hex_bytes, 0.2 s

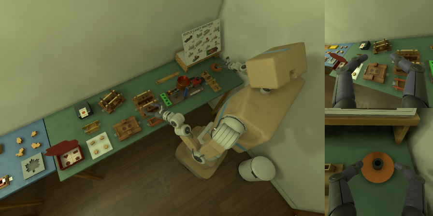R 589 1238 1112, -34 64 69, 90 0 44, 71, tips 0 -44 146, 0 44 146. L -85 939 474, -75 37 54, 65 28 71, 51, tips 0 34 145, 0 -33 146. Base. Camera 1303, 1 89 45, 100 -1 0

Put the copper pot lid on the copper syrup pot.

7E67F88298008008007B48008418008007B9801800800800800800800983800800800800800800800800800
